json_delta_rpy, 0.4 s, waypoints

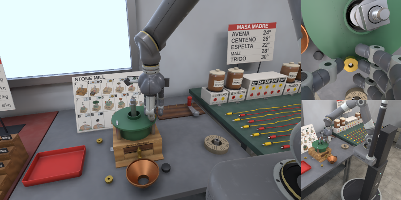R 491 233 189, 4 -1 -100, 95 -30 4, 22, tips 0 -24 176, 30 16 177, 0 22 179, -30 15 177. Base. Camera -80 323 533, 89 -13 -44, -16 -99 -3

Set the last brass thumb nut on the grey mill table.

{"arm": {"position": {"x": 0.6, "y": -0.6, "z": 16.3}, "rotation": {"roll": -0.1, "pitch": 0.0, "yaw": 28.6}, "grip": 0.05, "thumb": {"thumb_x": 0.0, "thumb_y": 6.5, "thumb_z": -2.1}, "index": {"index_x": 0.0, "index_y": -0.6, "index_z": 0.0}, "middle": {"middle_x": 0.0, "middle_y": -6.1, "middle_z": -1.5}, "ring": {"ring_x": 0.0, "ring_y": -0.6, "ring_z": 0.0}}, "base": {"forward": 0.1, "left": 0.0, "turn_left": 0.0}}
